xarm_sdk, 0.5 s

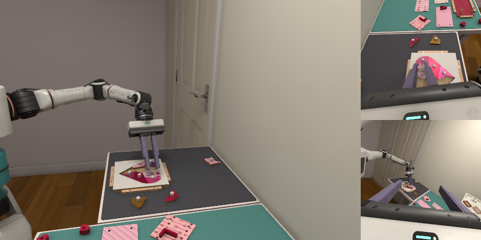R 403 -157 319, 30 95 -7, 92 -27 27, 128. L 537 384 47, 48 -38 -79, -62 -79 1, 23. Base. Camera 974 -218 435, -46 84 -28, 87 49 3
right.set_servo_cartesian([402.9, -156.7, 319.4, 104.3, -73.6, 148.7])
right.set_gripper_position(850)
left.set_servo_cartesian([537.4, 383.5, 47.1, 179.5, -37.5, -37.7])
left.set_gripper_position(152)
base.move(0.0, 0.0, 0.0)

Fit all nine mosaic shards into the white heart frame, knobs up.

right.set_servo_cartesian([403.0, -156.8, 319.3, 104.3, -73.6, 148.7])
left.set_servo_cartesian([595.4, 344.6, 70.1, 179.8, -36.9, -22.7])
